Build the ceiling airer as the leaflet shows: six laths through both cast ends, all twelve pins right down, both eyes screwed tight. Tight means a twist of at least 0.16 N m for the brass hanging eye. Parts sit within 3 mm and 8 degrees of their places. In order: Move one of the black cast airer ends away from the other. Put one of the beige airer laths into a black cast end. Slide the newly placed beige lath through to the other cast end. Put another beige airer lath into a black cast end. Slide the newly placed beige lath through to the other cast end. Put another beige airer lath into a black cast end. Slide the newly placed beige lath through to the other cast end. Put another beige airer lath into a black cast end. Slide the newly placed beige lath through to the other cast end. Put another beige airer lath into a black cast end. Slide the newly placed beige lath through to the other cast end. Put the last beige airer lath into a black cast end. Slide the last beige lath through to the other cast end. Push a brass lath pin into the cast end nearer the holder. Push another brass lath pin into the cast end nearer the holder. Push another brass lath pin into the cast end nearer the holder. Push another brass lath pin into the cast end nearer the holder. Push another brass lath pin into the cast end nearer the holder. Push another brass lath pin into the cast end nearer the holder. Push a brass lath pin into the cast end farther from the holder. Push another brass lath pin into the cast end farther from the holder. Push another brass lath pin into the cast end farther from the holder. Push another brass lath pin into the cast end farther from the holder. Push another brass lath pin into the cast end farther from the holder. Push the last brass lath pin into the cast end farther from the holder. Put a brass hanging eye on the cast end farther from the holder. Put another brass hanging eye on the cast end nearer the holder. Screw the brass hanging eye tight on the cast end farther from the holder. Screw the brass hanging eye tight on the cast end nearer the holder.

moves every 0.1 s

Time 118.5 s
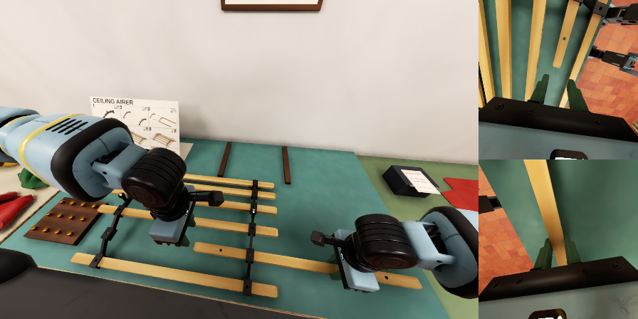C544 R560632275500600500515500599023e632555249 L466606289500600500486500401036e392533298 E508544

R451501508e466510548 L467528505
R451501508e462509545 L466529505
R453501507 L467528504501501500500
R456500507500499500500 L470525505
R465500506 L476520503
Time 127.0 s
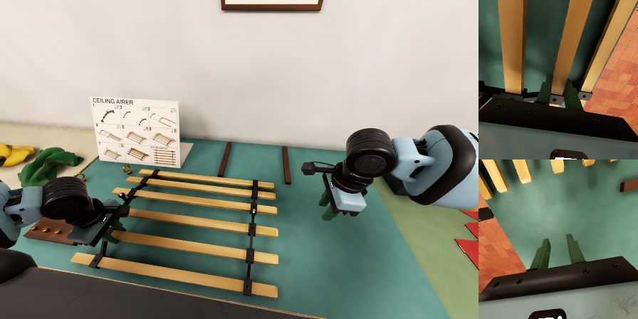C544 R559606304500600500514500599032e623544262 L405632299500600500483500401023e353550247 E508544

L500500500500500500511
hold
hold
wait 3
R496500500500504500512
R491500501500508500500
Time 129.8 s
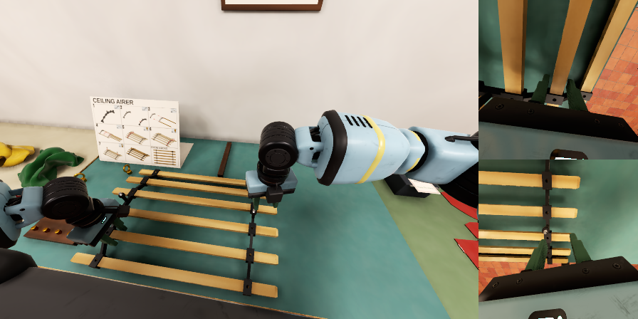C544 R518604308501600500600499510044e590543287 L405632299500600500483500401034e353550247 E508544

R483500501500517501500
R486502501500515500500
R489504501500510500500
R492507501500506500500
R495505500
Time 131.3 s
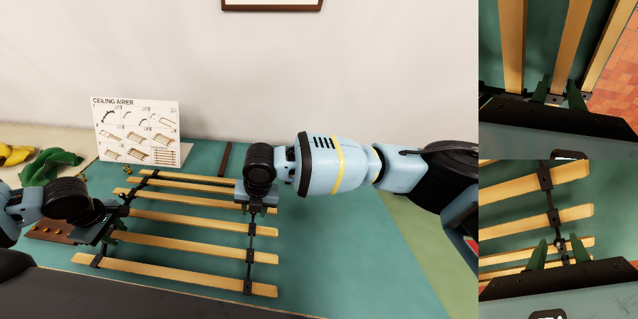C544 R511619309500600500599500487044e584551289 L405632299500600500483500401034e353550247 E508544

hold
hold
hold
R500500500500500500460
R500500500500500500460
R500500500500500500466
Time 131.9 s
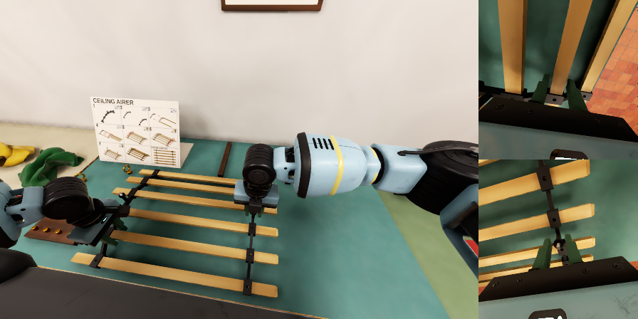C544 R511619310500600500599500487020e584551289 L405633299500600500483500401034e353550247 E508544

hold
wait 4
R500498500
R500496501
R499496502
R499496504
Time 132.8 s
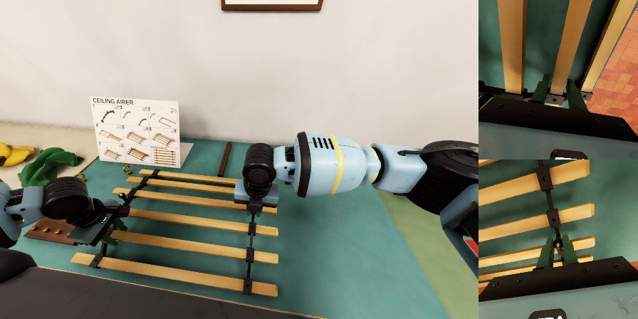C544 R511619310500600500599500487018e584551289 L405632299500600500483500401034e353550247 E508544

hold
R499497501
R499499500
R499500500
hold
hold
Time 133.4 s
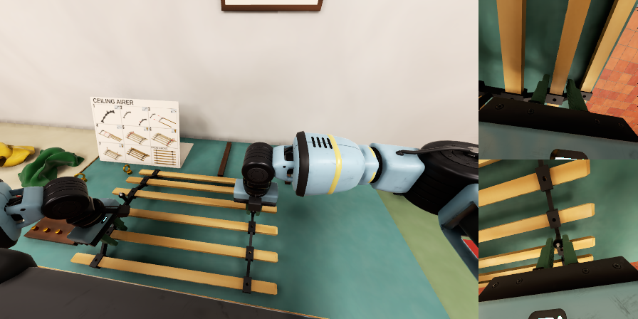C544 R511619311500600500599500487018e583551289 L405633299500600500483500401034e353550247 E508544

R500500500500500500527
hold
hold
hold
hold
hold
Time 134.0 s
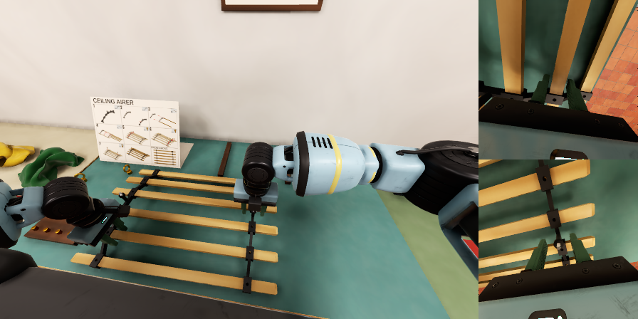C544 R511619311500600500599500487045e583551289 L405633299500600500483500401034e353550247 E508544

R500494499
R500484499
R506474501
R516470503
R529476505
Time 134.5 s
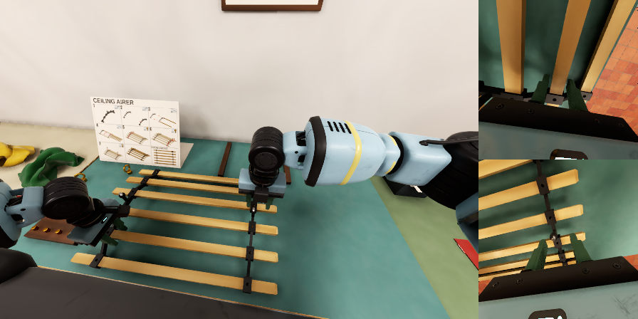C544 R516608311500600500599500487045e587546288 L405633299500600500483500401034e353550248 E508544

R542489507e535491486
R549497508e537495483
R550500509e538498480
R550500509e535499479
R550500508500500500500e533500478
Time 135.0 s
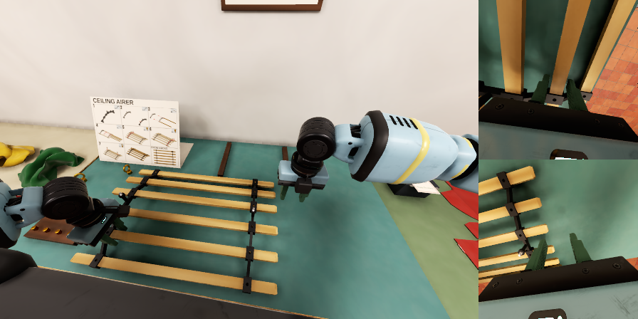C544 R542606315500600500599500487045e606544278 L405632299500600500483500401034e353550247 E508544

R549499508e531500477
R546500508e525500479
R538499507
R529500505
R518500503
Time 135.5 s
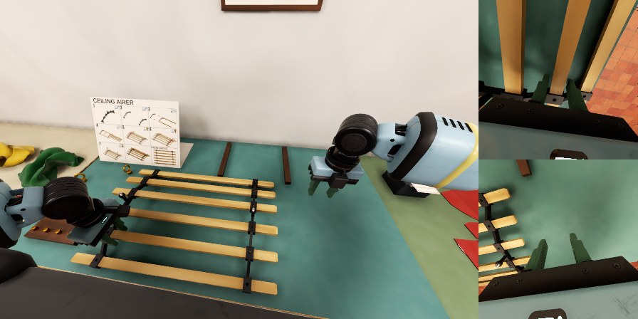C544 R563606318500600500599500487045e619544268 L405633299500600500483500401034e353550247 E508544

R508500501
hold
hold
hold
L500492500500497500490
L500485500500494500500
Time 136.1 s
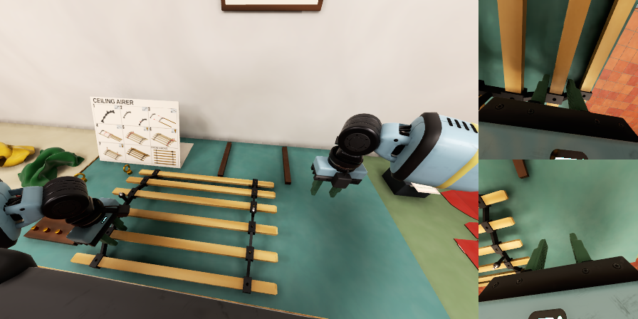C544 R564606318500600500599500487045e620544267 L405631299500600500485500401030e353550247 E508544

L498483500500490500500
L495485500500485500500
L490488501500482500500
L486493501500482500500
L480497501500482500500
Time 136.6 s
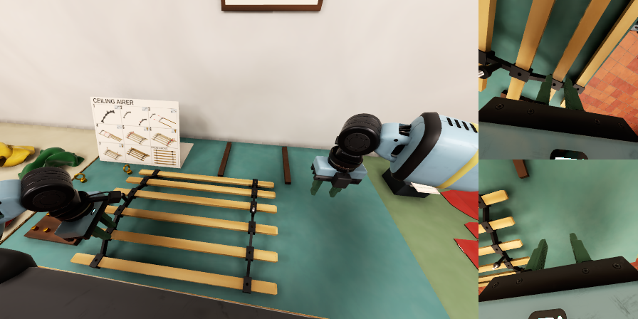C544 R564606318500600500599500487045e620544267 L401624299500600500512500401024e352550241 E508544

L476499501499481500500e499504484
L478500501499481500500e499505486
L483501501500482500500e499503490
L485501502500482500500e499501490
L483501501500481500500e500503492
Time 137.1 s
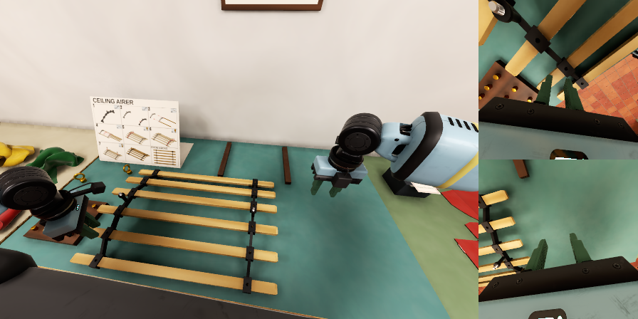C544 R564606318500600500599500487045e620544267 L390624300501600500546500411024e351551235 E508544

L482501501500481500500e500503491
L481502501500482500500
L481501501500482500500
L481502501500482501500
L482502501499482501500
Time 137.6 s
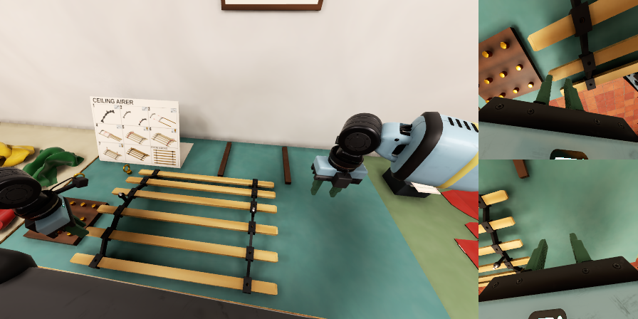C544 R564606318500600500599500487045e620544267 L380625300500600500573500432024e351552230 E508544

L483502501499481500500
L484502501500481500500
L484502501500482500500
L480503501500482500500e501503495
L477504502500482500500e501505495
